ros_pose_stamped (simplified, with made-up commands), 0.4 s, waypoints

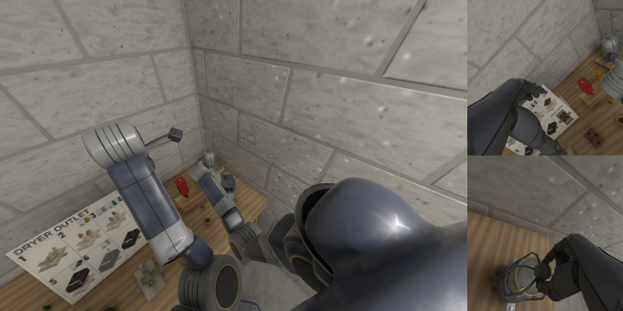R 507 -307 166, 0 0 -100, -21 -98 0, 13, tips 11 28 124, 15 67 125, 7 45 63, -10 43 56, -22 42 51. L 494 -33 469, 0 0 -100, -100 0 0, 96, tips 15 12 123, 21 -106 124, 4 -106 125, -13 -107 122, -28 -104 102. Base. Camera 102 -52 835, 60 -44 -67, -59 -81 0
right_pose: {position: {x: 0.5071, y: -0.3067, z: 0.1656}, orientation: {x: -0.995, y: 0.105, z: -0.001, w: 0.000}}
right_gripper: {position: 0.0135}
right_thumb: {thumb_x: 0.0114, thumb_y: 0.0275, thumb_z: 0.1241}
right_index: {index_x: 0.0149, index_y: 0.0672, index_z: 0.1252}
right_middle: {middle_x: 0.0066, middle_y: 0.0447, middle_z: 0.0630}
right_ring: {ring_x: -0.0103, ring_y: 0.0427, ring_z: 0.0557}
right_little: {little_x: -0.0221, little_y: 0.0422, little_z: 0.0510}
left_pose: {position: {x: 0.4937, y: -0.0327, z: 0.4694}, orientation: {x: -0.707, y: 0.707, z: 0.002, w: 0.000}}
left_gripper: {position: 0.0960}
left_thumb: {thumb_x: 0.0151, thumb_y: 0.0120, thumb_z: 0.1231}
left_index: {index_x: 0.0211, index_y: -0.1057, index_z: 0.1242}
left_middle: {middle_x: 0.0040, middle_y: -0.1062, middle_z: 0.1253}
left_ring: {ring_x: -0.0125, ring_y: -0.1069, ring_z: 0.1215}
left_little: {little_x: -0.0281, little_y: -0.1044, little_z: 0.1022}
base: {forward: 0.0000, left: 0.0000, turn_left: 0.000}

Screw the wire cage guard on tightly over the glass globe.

right_pose: {position: {x: 0.5073, y: -0.3062, z: 0.1651}, orientation: {x: -0.985, y: 0.171, z: -0.003, w: 0.000}}
right_gripper: {position: 0.0004}
right_thumb: {thumb_x: 0.0244, thumb_y: 0.0536, thumb_z: 0.1151}
right_index: {index_x: 0.0189, index_y: 0.0426, index_z: 0.1164}
right_middle: {middle_x: 0.0066, middle_y: 0.0443, middle_z: 0.0631}
right_ring: {ring_x: -0.0105, ring_y: 0.0425, ring_z: 0.0556}
right_little: {little_x: -0.0217, little_y: 0.0422, little_z: 0.0512}
left_pose: {position: {x: 0.4939, y: -0.0324, z: 0.4694}, orientation: {x: -0.707, y: 0.707, z: 0.001, w: 0.000}}
base: {forward: -0.0001, left: 0.0000, turn_left: 0.000}
